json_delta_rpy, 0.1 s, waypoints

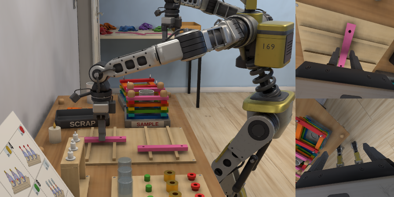R 402 -30 243, 0 0 -100, 0 -100 0, 110. L 315 630 32, 0 0 -100, 55 -83 0, 32. Base. Camera -416 1614 509, 48 -83 -28, -87 -50 1

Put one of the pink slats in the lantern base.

{"right": {"position": {"x": -0.1, "y": -0.1, "z": 0.0}}, "left": {"position": {"x": 0.0, "y": 0.0, "z": -6.1}, "rotation": {"roll": -0.1, "pitch": 0.0, "yaw": 0.6}}, "base": {"forward": 0.0, "left": 0.0, "turn_left": -0.1}}
